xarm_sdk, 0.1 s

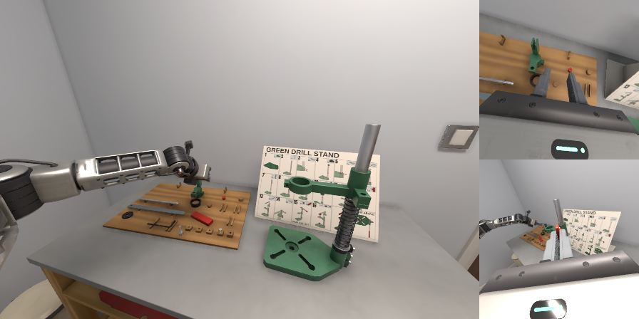R 411 -276 369, 60 80 -3, 80 -60 0, 5. L 597 387 161, 75 15 -65, 19 -98 -1, 33. Base. Head 22 20. Camera 126 36 448, 87 36 -34, 38 -92 0
right.set_servo_cartesian([411.0, -276.4, 369.4, 174.2, -88.1, 59.1])
right.set_gripper_position(37)
left.set_servo_cartesian([597.3, 387.1, 160.7, -179.1, -49.5, 10.1])
left.set_gripper_position(254)
base.move(0.0, 0.0, 0.0)
head.move(22.4, 20.1)

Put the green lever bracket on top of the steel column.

right.set_servo_cartesian([411.0, -276.4, 369.4, 169.9, -88.1, 63.4])
right.set_gripper_position(3)
left.set_servo_cartesian([604.2, 427.9, 125.6, -179.7, -50.1, 10.6])
